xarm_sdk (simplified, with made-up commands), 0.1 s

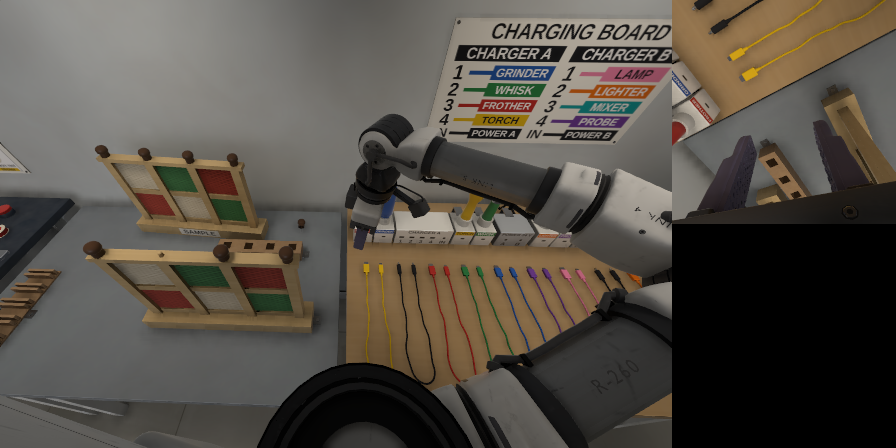R 620 53 1015, 4 9 -99, -100 7 -3, 50. Base. Head 14 48. Camera 246 19 1455, 65 16 -74, 24 -97 0
arm.set_servo_cartesian([620.4, 53.4, 1014.6, -178.2, 5.5, -93.6])
arm.set_gripper_position(390)
base.move(0.0, 0.0, 0.0)
head.move(13.9, 47.9)

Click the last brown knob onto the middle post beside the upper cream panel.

arm.set_servo_cartesian([628.4, 80.6, 985.8, -178.4, 7.3, -102.8])
base.move(-0.1, 0.2, 0.0)
